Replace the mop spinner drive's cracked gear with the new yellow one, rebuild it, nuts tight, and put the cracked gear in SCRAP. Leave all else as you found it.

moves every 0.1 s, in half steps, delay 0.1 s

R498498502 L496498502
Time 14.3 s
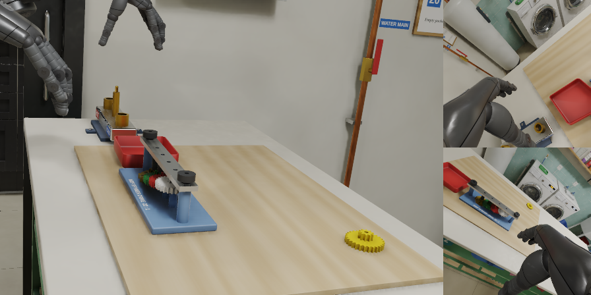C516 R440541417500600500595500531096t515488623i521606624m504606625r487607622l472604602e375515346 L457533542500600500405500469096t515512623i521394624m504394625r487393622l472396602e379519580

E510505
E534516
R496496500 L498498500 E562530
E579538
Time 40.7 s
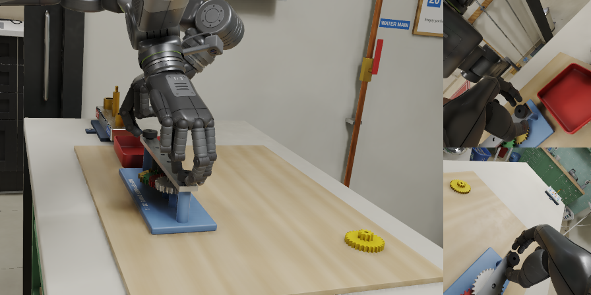C516 R495565438500600500556500417035t515522625i523572626m506572626r490540566l479539559e485488387 L476565491500600499598500519035t515479624i524428625m506428625r490460566l479461559e435505526

hold
Rt500504500i500497500m500497500 Lt500499500i500501500m501502500
R498500499t500506500i500494500m500494500 Lt500496500i500504500m501504500
R500500500500498500500t500506500 L498498499500498500500m500505500
R500500500500496500500t500506500i500494500m500494500 L498498499500496500500t500496500i500504500m500505500
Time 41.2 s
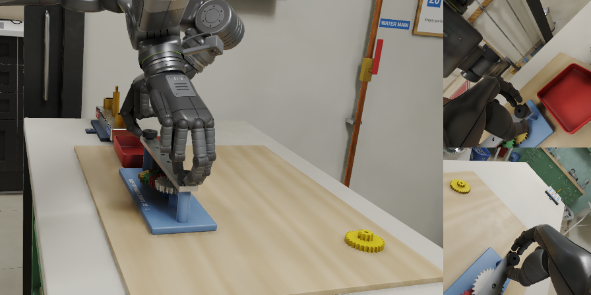C516 R495565438500600500556500417027t515526625i523568626m506568626r490540566l479539559e485488387 L476565491500600500598500519031t515476624i524430625m507431625r490460566l479461559e435505526

R498498499500496500500t500505500i500494500m500494500 L498500499500496500500t499497500i500504500m500505500
R498498499500496500500t500500499i500494500m500494500 L498500499500496500500t499497500m500505500
R497498501500496500500t500505498i500498499m500497498 Lt500497500i500504500m499500500
R497498501500496500500t501514496i499495498m500494497r500500498l500500498 L498498499500496500500t500497500i500504500m500499500
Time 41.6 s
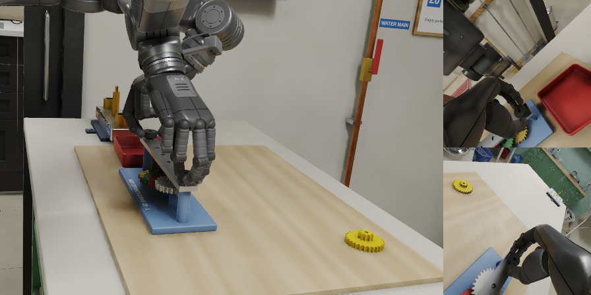C516 R495565438500600500558500419021t515527625i524563626m507564627r490540566l479539559e485488387 L476565491500600500598500522023t515473624i524434625m506435626r490460566l479461559e435505526

R497498501500494500500t502522493i499492496m499491495r500500497 L498498499500492500500t500496500i500504500
R498498499500470500500t502522493i498490497m499490496l500500497 L498498499500470500500t500495499i500501500m500504499
R498496499500438500500i498489497m499489495r500500497e497482469 L498498499500440500500t501489497i499504499m500508498r500500497l500500498e478500530
R499496497500412500500t501521493i498490497r500500497l501501498 L498498499500414500500t502483494i498508497m499511496l501500497
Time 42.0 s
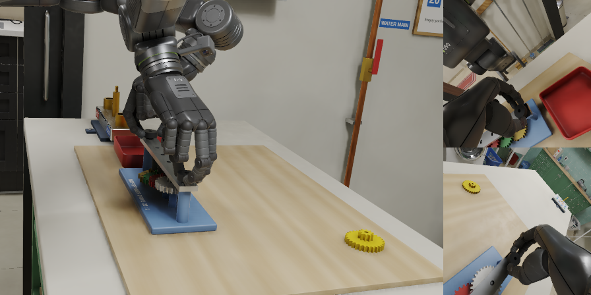C516 R495565438500600500570500429018t516530624i524563625m506563625r490540563l479540557e485487386 L476565491500600500593500536020t514471624i524436626m506435625r490460566l479461559e434506528

R499496497500398500500r500500497l501501498e496480426 L498496499501396498500t502487496i499506498m500507497r500500497e445500565
R499496497500390500500r500500497l500501498 L496498499500388500500t502485496i499508498m500509497r500500497l501499497
R498496499500388500500e491496396 L498496499500386500500r500500497e423490571
R497496497502386501500r500501497l500500498e483504388 L498498499500386500500t502483495i498508498m500510497r500500497l500500498
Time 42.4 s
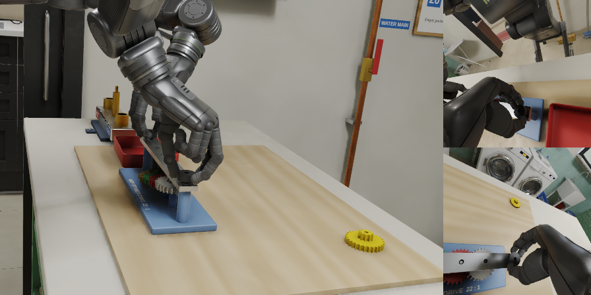C516 R495565438500600499600500494018t516530624i523563625m505563625r490540560l479541554e484484372 L476565491500600500545500590019t514470624i524437625m506436625r490460562l479460556e424506540

R497496497502388501500 L496498499501388498500t503481494i498509497m499511496r500500497l500500498
R499498497501394498500t500521493l500501498e476506407 L498498499499394497500t503480494i498510497l500500498e425470540
R499498497501400498500 L497498501498400499500i499509497r500499497l500499498
R499496497500414500500r499501499l500501498 L498496499498416499500t503481494m500510496l500499498
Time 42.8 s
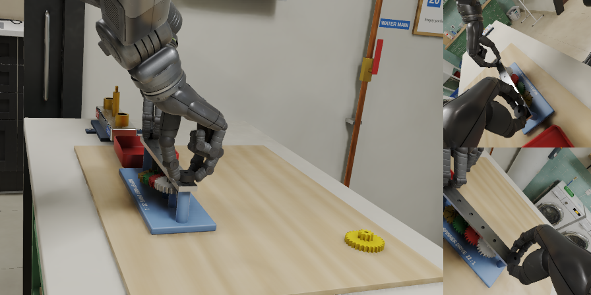C516 R495565438500600499575500566018t516530624i524563625m505563625r491541557l479541552e480485351 L476565491500600500469500595018t515470624i524437625m506437625r490460559l479460553e408501551

R501498498501430503500 L498498499500432500500e473448503
R501498498501440503500 L498498499500440500500t503480493m500511496r499499499l500499499e490430486
R501496498500446500500t500520493i498489496r500501499e500514489 L498498499500444500500t502486496i498507498m500508497l500499499
R502496501500448500500e508546479 L496498499502446501500i498506498r499499499
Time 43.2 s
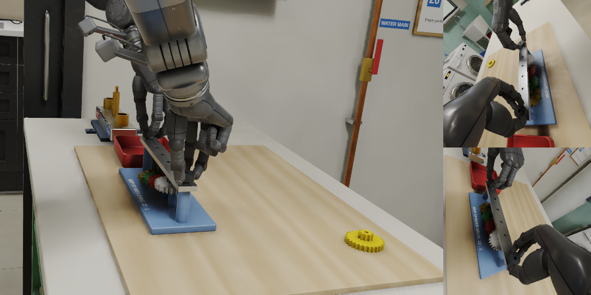C516 R495565438500600499534501594018t516531624i524563625m505563625r490542557l478542551e477483345 L476565491500600500428500569018t515470624i524437625m506436626r490459557l478459551e401490552

R502498501500450500500e512568479 L496498499502450501500i498507498r500498499e506456479
R501496498502446501500e515578484 L497500497499446502500t502484495i498508497m500510496e501506503
R498496499500438500500 L496500499500438500500t503482494i498509497e502540516
R498496499500430500500 L498498499500428500500t504480493i499510497m499512495e515546510
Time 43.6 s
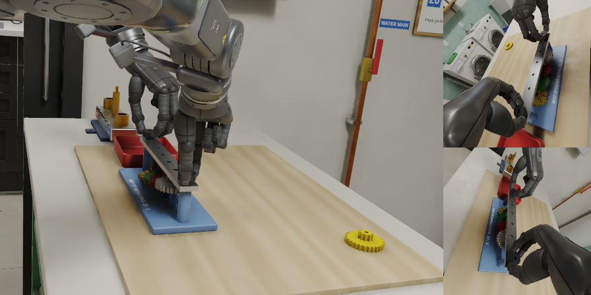C516 R496565438500600500497500600018t516531624i523563625m505563625r490542556l478542551e479495341 L475565490499600500407499538018t514470624i523437625m506436626r490457556l478458551e402481549

R498496499500416500500 L498498499500414500500e533540498
R498496499500404500500 L498498499500402500500
R498498499500392500500 L501498498500392500500
R498496499500386500500 L501498498502386501500e587492435
